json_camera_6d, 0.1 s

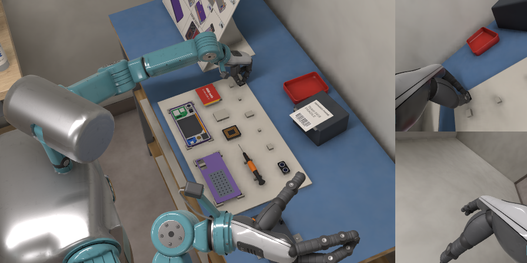R 182 111 798, 83 -53 14, 52 66 -54, 96, tips 15 -12 123, 21 106 124, 4 106 125. L 140 -166 1768, 9 62 78, -82 49 -29, 0, tips 15 -39 125, 16 -58 126, 6 -44 70. Base. Camera 1305, -9 -63 -78
{"right": {"position": [0.182, 0.111, 0.798], "rotation": [-0.193, -0.524, -0.830, 0.519, 0.663, -0.539], "gripper": 0.096, "thumb": [0.015, -0.012, 0.123], "index": [0.021, 0.106, 0.124], "middle": [0.004, 0.106, 0.125]}, "left": {"position": [0.140, -0.166, 1.768], "rotation": [0.559, 0.613, -0.558, -0.824, 0.485, -0.292], "gripper": 0.000, "thumb": [0.015, -0.039, 0.125], "index": [0.016, -0.058, 0.126], "middle": [0.006, -0.044, 0.070]}, "base": [0.000, 0.000, 0.000]}

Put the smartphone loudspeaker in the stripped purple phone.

{"right": {"position": [0.182, 0.111, 0.798], "rotation": [-0.193, -0.524, -0.830, 0.519, 0.663, -0.539], "gripper": 0.096, "thumb": [0.015, -0.012, 0.123], "index": [0.021, 0.106, 0.124], "middle": [0.004, 0.106, 0.125]}, "left": {"position": [0.140, -0.165, 1.768], "rotation": [0.559, 0.614, -0.557, -0.824, 0.484, -0.294], "gripper": 0.000, "thumb": [0.015, -0.043, 0.123], "index": [0.016, -0.054, 0.125], "middle": [0.006, -0.044, 0.069]}, "base": [0.000, 0.000, 0.000]}
